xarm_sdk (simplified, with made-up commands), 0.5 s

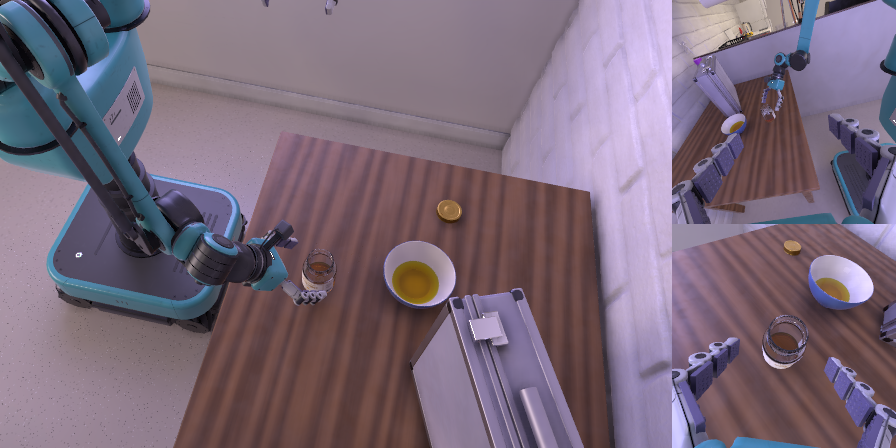R 612 -309 80, 52 43 -74, 63 -78 0, 116. L 489 102 362, 3 -90 -43, -100 -1 -5, 116. Camera 697 -763 1005, -5 52 -85, 98 19 7
right.set_servo_cartesian([612.1, -308.6, 80.2, -179.8, -42.6, 39.0])
right.set_gripper_position(850)
left.set_servo_cartesian([489.1, 101.7, 362.1, -173.0, -64.5, -95.8])
left.set_gripper_position(850)

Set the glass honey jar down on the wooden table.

right.set_servo_cartesian([572.7, -340.1, 158.3, -179.9, -42.6, 39.0])
left.set_servo_cartesian([488.9, 101.9, 362.1, -172.9, -64.4, -95.9])
